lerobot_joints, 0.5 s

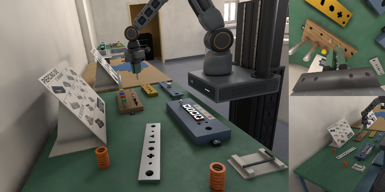R joints 12 21 111 -1 47 -57, 470 -86 163, 0 -1 -100, -71 70 -1, 8. Torso joints 569. Base. Camera 592 870 371, -14 -93 -34, -98 19 -11
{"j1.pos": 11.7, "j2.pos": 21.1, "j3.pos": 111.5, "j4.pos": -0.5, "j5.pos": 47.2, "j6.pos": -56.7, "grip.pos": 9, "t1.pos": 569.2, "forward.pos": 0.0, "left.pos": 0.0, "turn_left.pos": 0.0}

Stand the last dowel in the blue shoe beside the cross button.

{"j1.pos": -8.5, "j2.pos": 14.1, "j3.pos": 122.7, "j4.pos": -0.2, "j5.pos": 43.3, "j6.pos": -36.8, "grip.pos": 0, "t1.pos": 569.2, "forward.pos": 0.0, "left.pos": 0.0, "turn_left.pos": 0.0}
